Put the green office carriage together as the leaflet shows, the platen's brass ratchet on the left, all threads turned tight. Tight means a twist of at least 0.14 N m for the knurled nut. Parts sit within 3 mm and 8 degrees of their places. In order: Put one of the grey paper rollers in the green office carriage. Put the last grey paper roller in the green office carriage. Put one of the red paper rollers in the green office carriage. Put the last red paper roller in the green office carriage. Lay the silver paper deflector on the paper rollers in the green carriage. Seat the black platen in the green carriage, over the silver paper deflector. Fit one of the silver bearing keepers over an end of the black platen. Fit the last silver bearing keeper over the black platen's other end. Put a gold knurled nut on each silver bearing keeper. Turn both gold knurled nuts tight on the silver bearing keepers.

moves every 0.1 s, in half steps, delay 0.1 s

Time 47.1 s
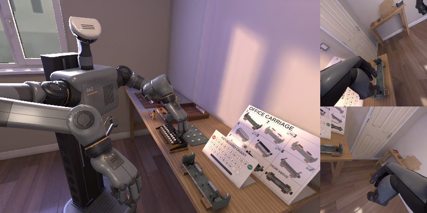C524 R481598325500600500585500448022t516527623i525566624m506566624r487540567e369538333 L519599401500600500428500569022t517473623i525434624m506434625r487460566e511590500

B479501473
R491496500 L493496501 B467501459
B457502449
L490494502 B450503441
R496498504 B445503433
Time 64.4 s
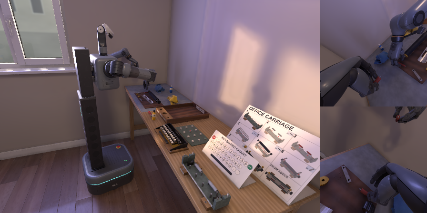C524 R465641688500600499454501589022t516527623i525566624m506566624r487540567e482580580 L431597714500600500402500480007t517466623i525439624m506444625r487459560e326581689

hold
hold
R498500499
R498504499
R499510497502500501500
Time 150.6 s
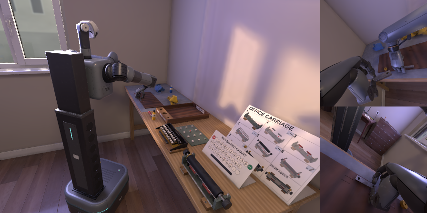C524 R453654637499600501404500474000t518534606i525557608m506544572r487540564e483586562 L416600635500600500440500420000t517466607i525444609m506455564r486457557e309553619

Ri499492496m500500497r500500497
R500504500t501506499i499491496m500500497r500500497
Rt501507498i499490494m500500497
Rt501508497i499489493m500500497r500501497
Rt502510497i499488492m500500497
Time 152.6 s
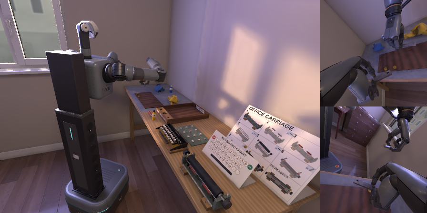C524 R469612632499600501403499525000t517533608i525555609m506545563r487542557e504567538 L416600634500600500440500420000t518466607i525444609m506455564r486457557e309553619

R566450475500564500500
R563452478500558500500t503512493r500501500
R552462481500548500500
R538474487500534500500
R521486493497520501500
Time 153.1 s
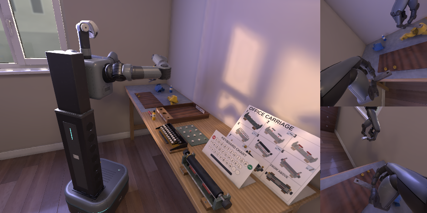C524 R486600625500600501430499571000t517533608i525555609m506545563r486543557e509557521 L416600634500600500440500420000t518466607i525444609m506455564r486457557e309553619

hold
R500498500
hold
hold
hold
B497500504
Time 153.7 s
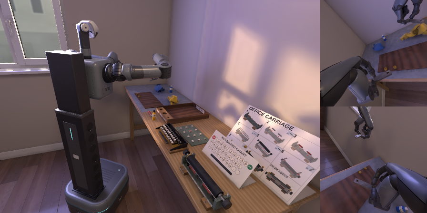C524 R487598625500600500434500575000t517533608i525555609m506545563r486543557e509557520 L416600635500600500440500420000t518466607i525444609m506455564r486457557e309553619

B487500516
B475499534
R494494495 L492494494 B463498552
B455497563
R491492496 L492496494 B452497565
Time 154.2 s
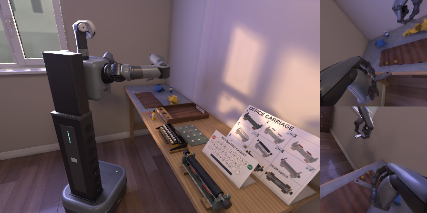C524 R470599625499600500426500567000t517533608i525555609m506545563r486543557e502557524 L398600627500600500450499413000t518466607i525444609m506455564r486457557e291553594

B453497563
B457497556
R506504501 B465498544
B477499528
R504502502 L503502504 B490499510
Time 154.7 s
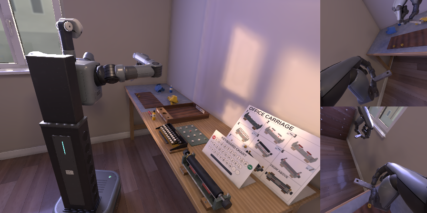C524 R438598619500600500413500550000t517533608i525555609m506545563r486543557e492557528 L367600605500600500469500405000t518466607i525444609m506455564r486457557e271553555

R506504505 L505504507 B494500495
B489500482
R503500499502500501500 B480500470
R502492487 L504492488 B471501459
B463501448
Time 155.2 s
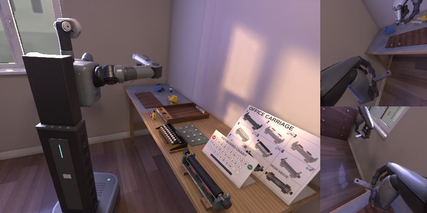C524 R445599610500600500416500554000t517533608i525555609m506545563r486543557e495557509 L374601599500600499465499406000t518466607i525444609m506455564r486457557e277553554

R502496492 B456502439
R502500496500502500500 B452503432
L500500500 B447504426
B444504423
L499496493t502489496 B444504424
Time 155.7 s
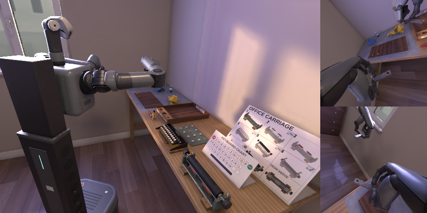C524 R473599560500600500432500574000t517533608i525555609m506545563r486543557e496556448 L402600568500600499443499418000t518466607i525444609m506455564r486457557e297553548

B444504424
R499498502 B447504427
Rt504513493 B450504433
R498500504 B455503440
L498500504 B461503449
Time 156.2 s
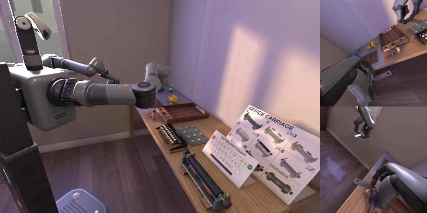C524 R489599499500600501456499590000t517533608i525555609m506545563r486543557e480556387 L422600526500600500422500437000t518466607i525444609m506455564r486457557e316553537

B468502459
R499502506 L499502506 B476502470
B485501482
R501502507 L499502506 B494501493
R502502510 B504501493
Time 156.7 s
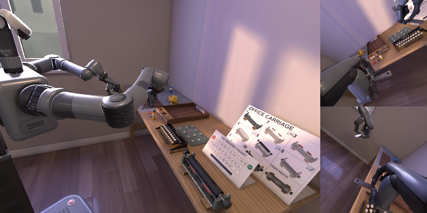C524 R489598470500600501467499594000t517533608i525555609m506545563r486543557e470557364 L426600505500600500415500447000t518466607i525444609m506455564r486457557e321553531

B514501483
R504502502 B524500466
B533499450
L510502498 B541498439
R506502496 B547497433
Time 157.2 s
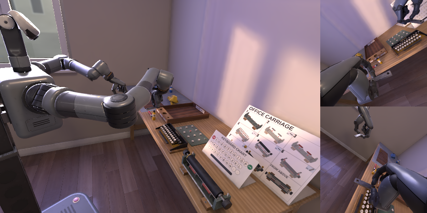C524 R502598465500600500476500597000t517533608i525555609m506545563r486543557e474557360 L443600506500600500410500456000t518466607i525444609m506455564r486457557e347553543

B552496427
L500500500 B556496424
B558496423
B557495424
B555495426
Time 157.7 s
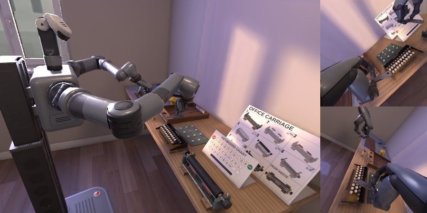C524 R535598440500600500504500600000t517533608i525555609m506545563r486543557e479557346 L490600495500600500402500482000t518466607i525444609m506455564r486457557e408553557

B550496434
B545497444
B538497453
R496498503 L496498503 B529498463
B519498477
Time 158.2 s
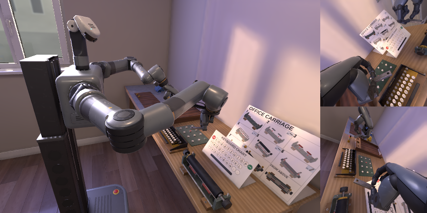C524 R557599411500600500527500596000t517533608i525555609m506545563r486543557e480557335 L525600476499600500400499505000t518466607i525444609m506455564r486457557e456553556

R495496502 B509499491
R493494505 L492496503
hold
R496498503500498500500 L496498503
hold
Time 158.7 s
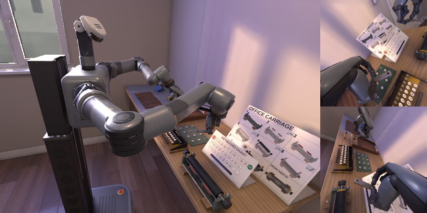C524 R559598409500600500529500596000t517533608i525555609m506545563r486543557e481557335 L529600474500600500400500507000t518466607i525444609m506455564r486457557e459553556

R504502497
hold
hold
hold
hold
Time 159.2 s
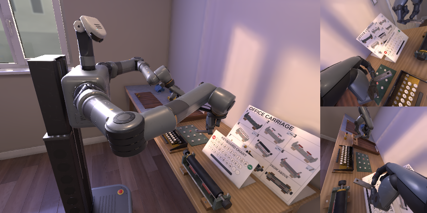C524 R559599409500600501528499596000t517533608i525555609m506545563r486543557e481557334 L529600474500600500400500508000t518466607i525444609m506455564r486457557e459553556

R504508484499496502500 B500500500
R509520464497490501500
R517534439495482502500
R521546417494476504500
R524552402493474505500
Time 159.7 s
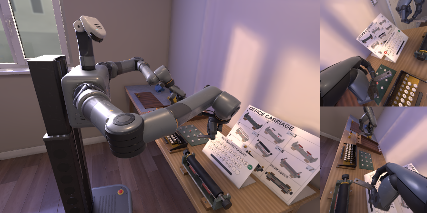C524 R562604398499600498519502598000t517533608i525555609m506545563r486543557e482560335 L529600474500600500400500508000t518466607i525444609m506455564r486457557e459553556

R528556395491470504500
R529558394491470504500
R528558395491470504500
R525558401491472504500
R522556415493476505500
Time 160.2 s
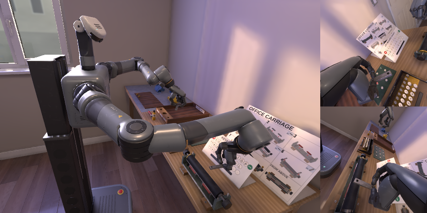C524 R569620370497600491491509599000t517533608i525555609m506545563r486543557e490568343 L529600474500600500400500508000t518466607i525444609m506455564r486457557e459553556

R513550446494484504500
R505540476495492502500
R502520492
hold
hold
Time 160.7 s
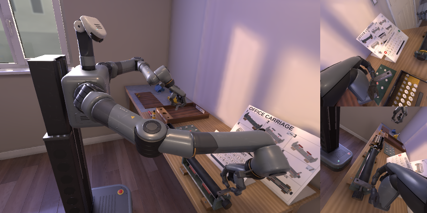C524 R572631359496599488481511597000t517533608i525555609m506545563r486543557e496571351 L529600474500600500400500508000t518466607i525444609m506455564r486457557e459553556

hold
hold
R500502500
R499506502501500498500e504496497
R499510502
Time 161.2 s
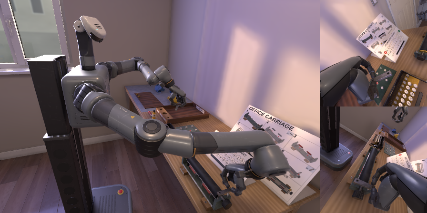C524 R572631359496599487481512597000t517533608i525555609m506545563r486543557e495570350 L529600474500600500400500508000t518466607i525444609m506455564r486457557e459553556

R499508502t505513492i499490493
R501510503501500498500
R501510503
R499510502
R499512502
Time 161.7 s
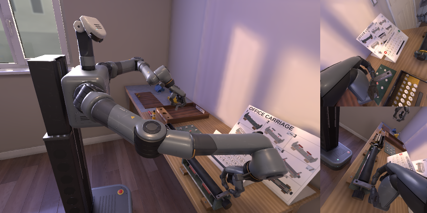C524 R572634360497599488481511598000t518534607i525556609m506545563r486543557e495571350 L529600474500600500400500508000t518466607i525444609m506455564r486457557e459553556

R500512500
R500510500
R500510500
R500510500
R499510502t502512494i499488492
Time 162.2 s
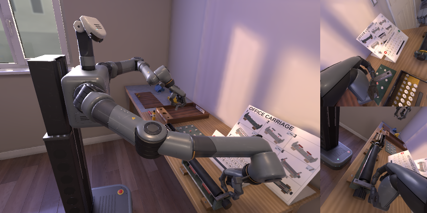C524 R572637360497599488481511598000t519534607i525556609m506545563r486543557e496573351 L529600474500600500400500508000t518466607i525444609m506455564r486457557e459553556

R499512502
R499510502
hold
R500498500
hold
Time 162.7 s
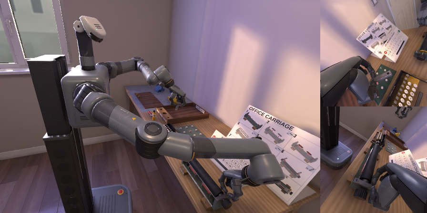C524 R572639360497599488481511597001t518533608i525556608m506545563r486543557e496573352 L529600474500600500400500508000t518466607i525444609m506455564r486457557e459553556

hold
hold
hold
hold
Rt501507497i499494497 L505506485500506500500
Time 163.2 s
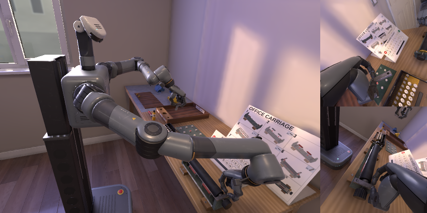C524 R572639360497599488481511598001t518533608i525556608m506545563r486543557e496573352 L529600474500600500400500508000t518466607i525444609m506455564r486457557e459553556

R500498500t500500499i500499500 L510516467500516500500
R500498500t500499500i500501500 L518528442499528502500
Rt500498500i500502500 L524538420499536502500
R500498500t500497500i500503500 L529546407497542501500e553524448
R500496500i501506500m500499504r500498504 L532550400497546501500
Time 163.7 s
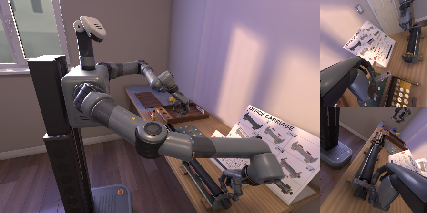C524 R572638360497599488481511598003t518531607i525557608m506545563r486543557e496573351 L534609456498600499406498535000t518466607i525444609m506455564r486457557e469559546

R500480500t499499500m500500506r500498506 L532550395497548501500
R497460501m500501507r500498507 L532550395496548500500
R493434505501508498500m500500506r500499505 L531550397496548498500
R484414510502518496500m500500505r500499504 L529550398496548498500e537520411
R470410521504536496500m500499504 L527548406496544500500e532516409
